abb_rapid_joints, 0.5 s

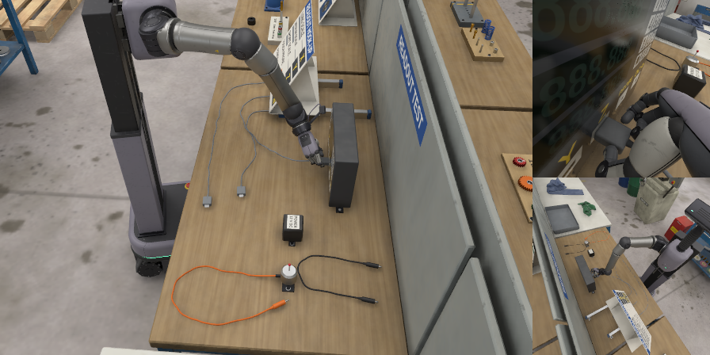R joints 103 30 10 81 59 47 11, 556 -404 55, 54 -10 -84, -17 -98 1, 20, tips 13 17 91, 14 61 92, 5 37 58, -8 35 52. Torso joints 845. Base. Camera 189 -1521 1135, 11 70 -71, 99 -15 0
MoveAbsJ [103.3,30.2,10.5,80.8,58.7,46.8,10.7], vmax, fine, tool0;
g_MoveTo 19.7;
Set_thumb [12.7,16.8,90.9];
Set_index [13.7,61.1,91.6];
Set_middle [5.0,37.1,57.9];
Set_ring [-8.3,34.6,52.0];
Set_torso [845.1];
Set_base [0.0,0.0,0.0];

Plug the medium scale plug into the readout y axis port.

MoveAbsJ [118.2,35.3,4.9,104.1,56.5,58.4,21.7], vmax, fine, tool0;
g_MoveTo 23.4;
Set_thumb [13.4,14.4,90.2];
Set_index [13.8,65.0,91.4];
Set_middle [5.0,36.7,61.2];
Set_ring [-8.2,33.8,55.7];
Set_base [-0.1,0.1,0.0];
